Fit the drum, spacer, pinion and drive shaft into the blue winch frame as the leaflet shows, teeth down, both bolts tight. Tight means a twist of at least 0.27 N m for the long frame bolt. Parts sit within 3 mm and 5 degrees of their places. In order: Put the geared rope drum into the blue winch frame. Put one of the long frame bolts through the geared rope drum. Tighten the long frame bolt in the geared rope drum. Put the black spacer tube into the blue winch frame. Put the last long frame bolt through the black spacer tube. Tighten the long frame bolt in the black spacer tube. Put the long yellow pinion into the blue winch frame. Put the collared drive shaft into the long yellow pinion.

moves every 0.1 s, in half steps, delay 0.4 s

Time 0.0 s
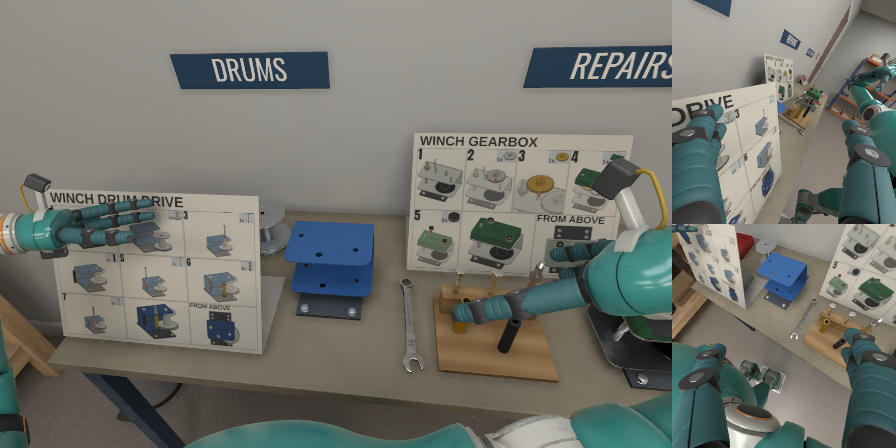C541 R542572312460575553587512548126t500425646i512574647m488574647e617581292 L417589363595515527530463412126t500575645i512426647m488426647e366639303

hold
R500494500 L500492500e494490495
R501480498502500499500e497482511 L499476498502500499500e483470486
R501464496e494466516 L499458496e480448481
R498450494502500501500e497454509 L501446496502500501500e482434482
R501444496e498448501 L501442498e487430483
R501452498e499454496 L499450498e493438483
R499458498e500460494 L500456500e497442482
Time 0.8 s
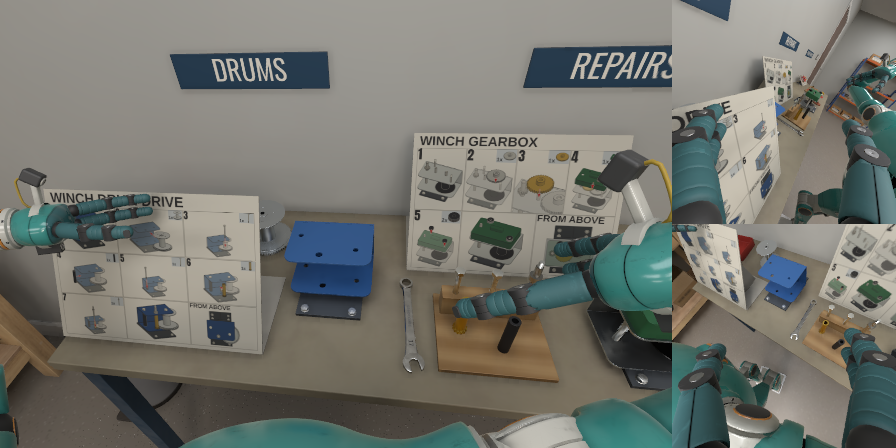C541 R542569311460574554587512548126t500425646i512574647m488574647e617579293 L417585363595514527530463412126t500575645i512426647m488426647e365636301

R500462500e500462494 L500462500e498444480
R501464502e500466494 L501466502e499446477
R499474504e500474494 L499480504498500499500e503450474
R498490509498500499500e499488502 L500500506496500499500e503468476
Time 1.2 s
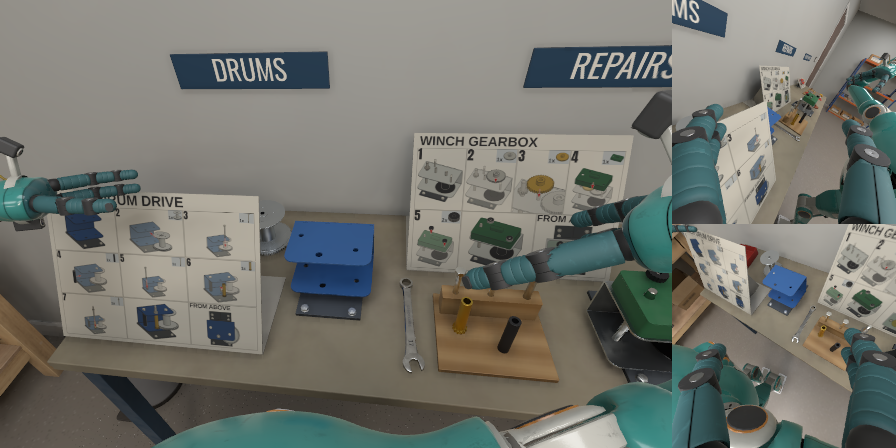C541 R542557311460574554587512548126t500425646i512574647m488574647e616569293 L417573362595515527530464412126t500575645i512426647m488426647e362622298

R500502508e496500507 L499512504e500490485
hold
R500498500
L499490498
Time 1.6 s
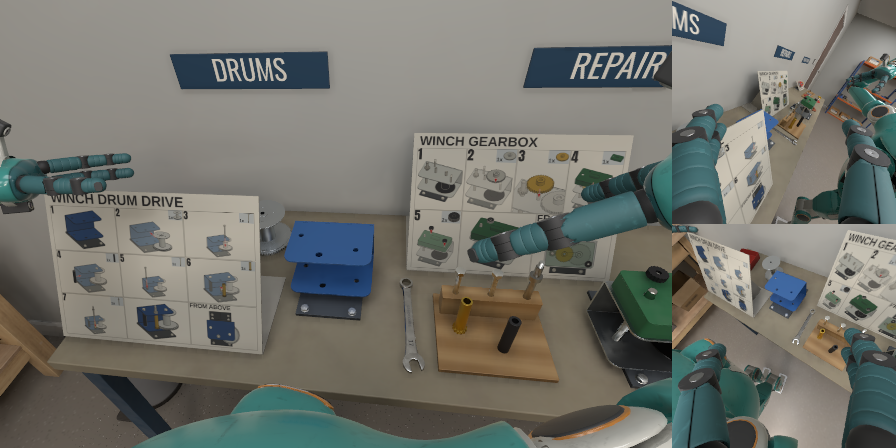C541 R542550311460574554587512548126t500425646i512574647m488574647e616561292 L417566363595514526530464412126t500575645i512426647m488426647e362610293

hold
hold
L502496501498500499500
L507494502494500495500
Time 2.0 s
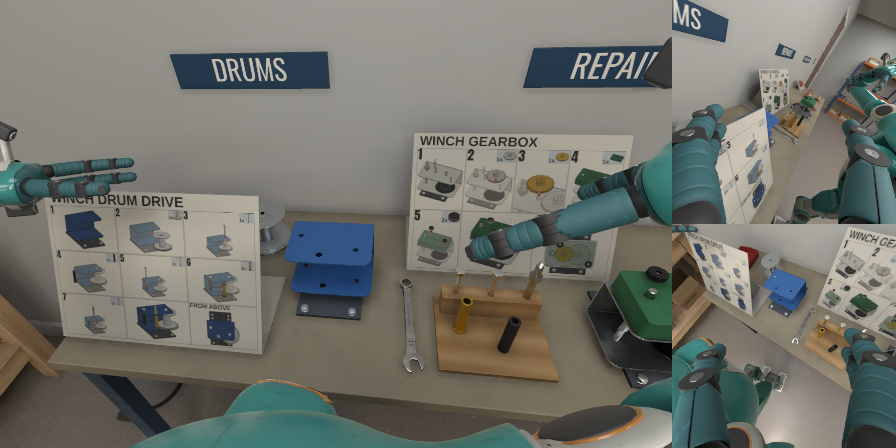C541 R542551312460575553587512548126t500425646i512574647m488574647e616562293 L417568364595515526530463412126t500575645i512426647m488426647e362609292

L511492503491498492500
L514490504488498489500
L518486505483500486500
L523482508480500483500
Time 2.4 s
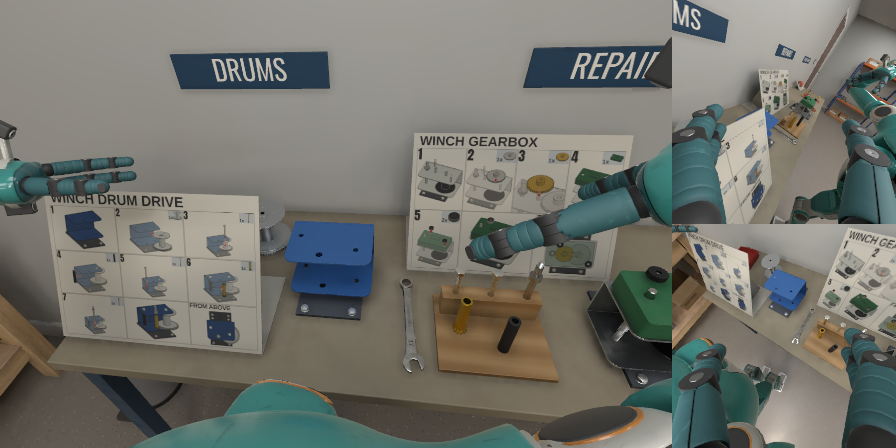C541 R542551312460575553587512548126t500425646i512574647m488574647e616561293 L417568364595514526530461413126t500575645i512426647m488426647e362608292

L526482509477500480500e506500507
L528480508473502479500e504500507
L530476510468502476500e507500510
L534474511465502473500e512504511
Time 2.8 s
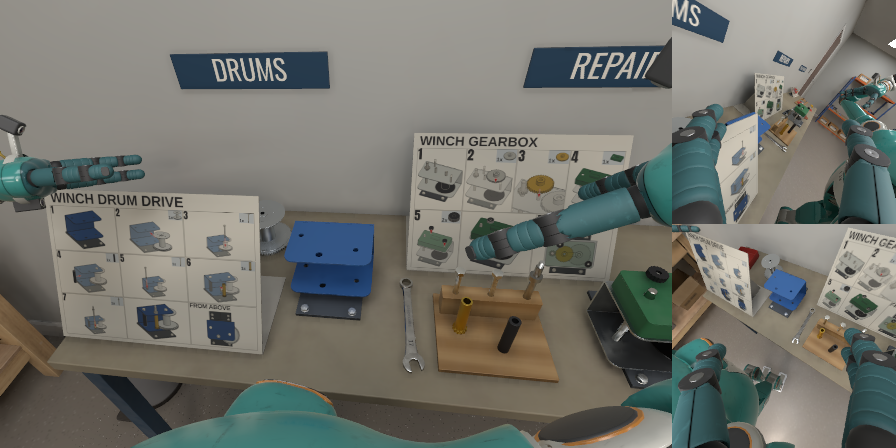C541 R542551312460575553587512548126t500425646i512574647m488574647e616561293 L420565365596508526526450418126t500575645i512426647m488426647e363609293

L536470510462504470500e514504512
L539470511457506467500e515506514
L539470513454508466500e515504516
L539468513450510465500
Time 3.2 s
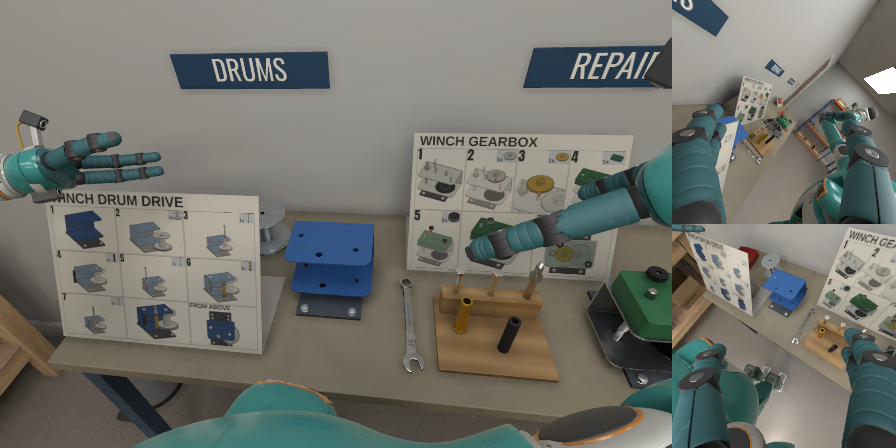C541 R542551312460575553587512548126t500425646i512574647m488574647e616561293 L427560367597497524515429431126t500575645i512426647m488426647e365609295

L539466513445514464500
L542468515440516461500
L541468517439518462500
L543470518436522461500
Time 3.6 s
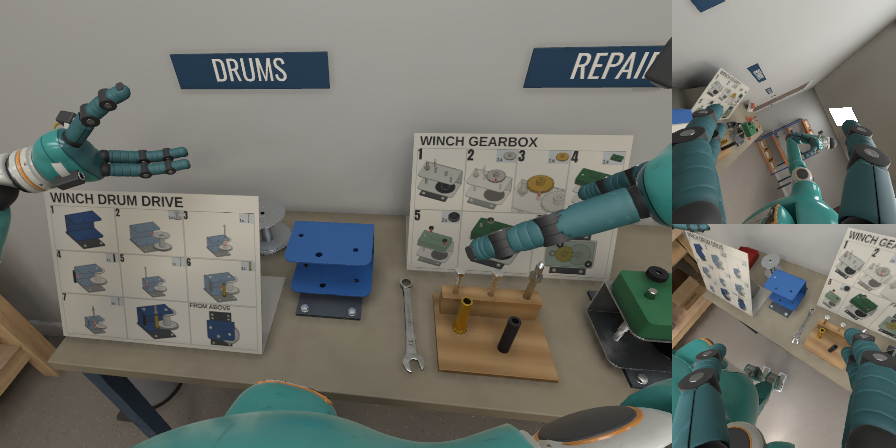C541 R542551312460575553587512548126t500425646i512574647m488574647e616561293 L435553370596481523492410458126t500575645i512426647m488426647e368610298

L543472518434524459500
L544474520431526458500
L544476522429530457500
L544482522427532457500e529504519
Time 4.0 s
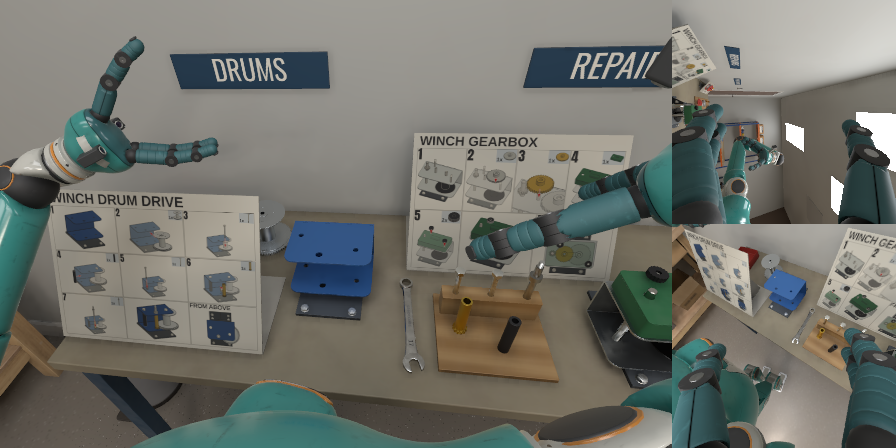C541 R542551312460575554587512548126t500425646i512574647m488574647e616561293 L444546373591464523463407504126t500575645i512426647m488426647e372610302

L545488524425534458500e529504519
L547492526422536456500e528502517
L549498525422538456500e527500519
L551502524422540455500e527498519
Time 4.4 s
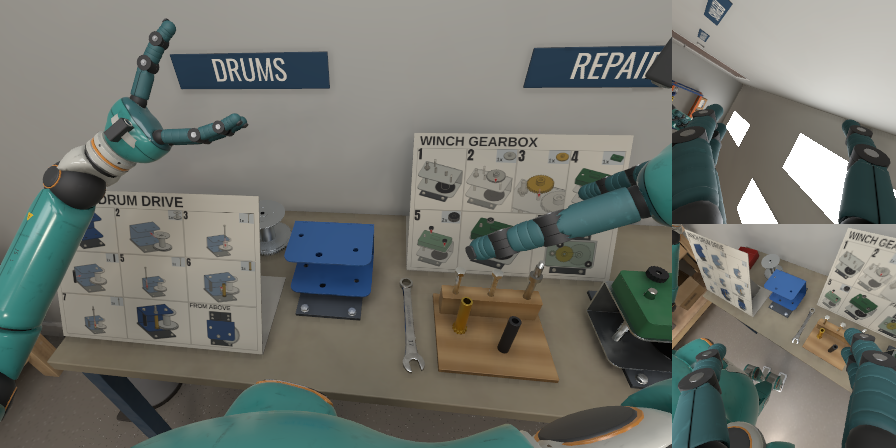C541 R542551312460575554587512548126t500425646i512574647m488574647e616561293 L454540378582450527444440557126t500575645i512426647m488426647e377611306

L554512526420538455500e526500517
L557516523420538457500e528496517
L559524522420538457500
L560530520422536456500
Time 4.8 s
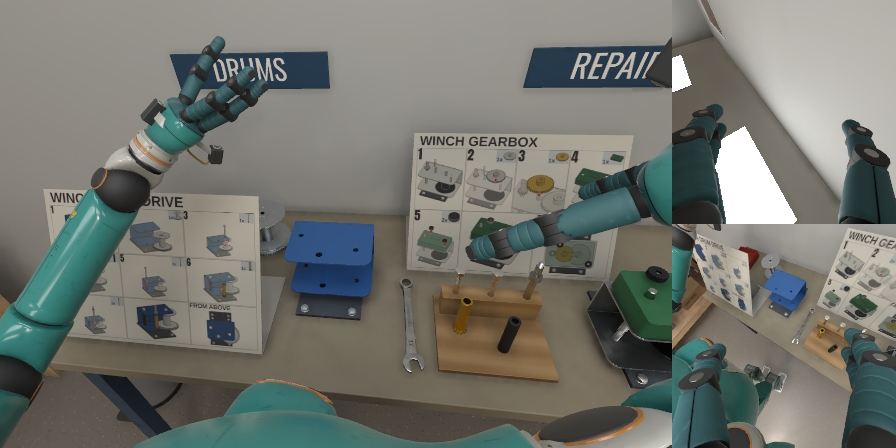C541 R542551312460575553587512548126t500425646i512574647m488574647e616561293 L464538384573443537456502590126t500575645i512426647m488426647e383611310

L563538517420534457500e528498517
L566542510423534458500e526494517
L568542503425530458500e528492517
L570546498426528462500e530490516
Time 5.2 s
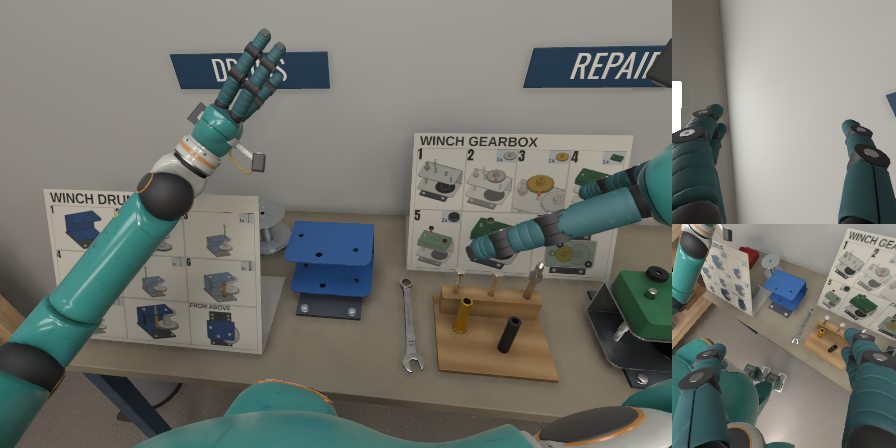C541 R542551312460575554587512548126t500425646i512574647m488574647e616561293 L477542389567446551492563577126t500575645i512426647m488426647e389611314

L574550490426526464500e530490516
L576552481429524465500e530488516
L575552473432522468500e530486518
L575550465435520471500e530484518
